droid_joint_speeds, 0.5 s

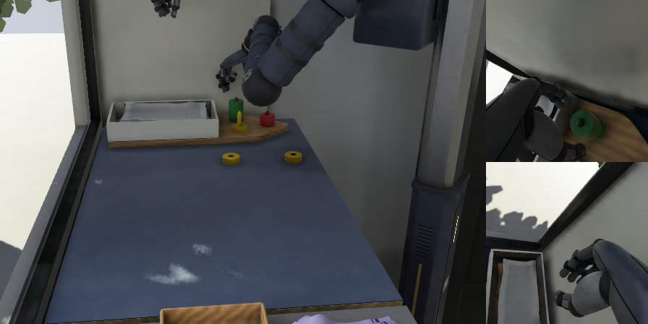R joints 93 -17 -84 49 57 -77 61, 623 195 1293, 0 0 -100, 99 13 0, 20, tips 15 29 124, 21 64 125, 4 65 125, -13 65 121, -28 66 109. L joints 33 17 -57 105 5 -89 59, 506 29 1056, 0 0 -100, -100 -2 0, 64, tips 15 -7 125, 24 -87 126, 7 -86 125, -10 -40 66, -22 -39 60. Torso joints 936. Base. Camera -416 1414 1544, 50 -77 -40, -84 -55 1

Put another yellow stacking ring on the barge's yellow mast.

[0.00, 0.00, 0.00, 0.00, 0.00, 0.00, 0.00, 0.79, 0.000, 0.000, 0.000, 0.000, 0.000, 0.000, 0.000, 0.000, 0.000, 0.000, 0.000, 0.000, 0.000, 0.000, 0.000, -0.25, 0.13, -0.05, 0.45, -0.24, -0.39, 0.32, 0.33, 0.000, 0.000, 0.000, 0.000, 0.000, 0.000, 0.000, 0.000, 0.000, 0.000, 0.000, 0.000, 0.000, 0.000, 0.000, 0.000, 0.000, 0.000, 0.000]
